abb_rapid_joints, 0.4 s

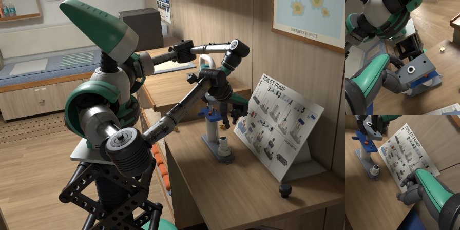R joints 95 60 -69 113 94 -71 3, 490 -142 1043, 0 -1 -100, 65 76 -1, 10, tips 15 29 124, 15 65 125, 7 43 74, -10 40 66, -22 39 59. L joints 106 32 -85 82 132 -112 -100, 434 107 1035, -3 3 -100, 94 33 -2, 50, tips 16 -14 124, 24 -79 125, 6 -79 125, -10 -43 56, -22 -41 51. Torso joints 222. Base. Camera 434 -1132 1550, -13 90 -42, 99 9 -10
T_ROB_R: MoveAbsJ [95.3,60.5,-69.2,112.7,93.5,-70.6,3.1], vmax, fine, tool0;
T_ROB_R: g_MoveTo 10.2;
T_ROB_R: Set_thumb [15.0,29.0,124.3];
T_ROB_R: Set_index [15.3,65.0,125.2];
T_ROB_R: Set_middle [6.5,43.4,73.8];
T_ROB_R: Set_ring [-9.9,40.3,66.0];
T_ROB_R: Set_little [-21.7,39.0,59.4];
T_ROB_L: MoveAbsJ [105.7,32.1,-85.4,81.7,132.5,-111.5,-99.6], vmax, fine, tool0;
T_ROB_L: g_MoveTo 50.1;
T_ROB_L: Set_thumb [15.8,-14.0,124.4];
T_ROB_L: Set_index [24.1,-79.1,125.3];
T_ROB_L: Set_middle [5.9,-79.1,125.1];
T_ROB_L: Set_ring [-9.7,-43.2,55.6];
T_ROB_L: Set_little [-21.8,-41.4,51.0];
Set_torso [222.0];
Set_base [0.0,0.0,0.0];

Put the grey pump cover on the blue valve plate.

T_ROB_R: g_MoveTo 9.6;
T_ROB_R: Set_thumb [15.0,29.1,124.3];
T_ROB_R: Set_index [14.7,65.1,125.0];
T_ROB_R: Set_middle [6.5,43.5,73.9];
T_ROB_R: Set_ring [-9.9,40.4,65.5];
T_ROB_R: Set_little [-21.5,39.0,59.4];
T_ROB_L: MoveAbsJ [104.7,32.4,-85.6,82.2,131.5,-110.8,-100.0], vmax, fine, tool0;
T_ROB_L: g_MoveTo 35.5;
T_ROB_L: Set_thumb [18.0,-43.5,117.5];
T_ROB_L: Set_index [22.6,-63.0,122.3];
T_ROB_L: Set_middle [5.9,-64.8,120.9];
T_ROB_L: Set_ring [-9.8,-43.5,55.4];
T_ROB_L: Set_little [-21.4,-41.4,50.9];
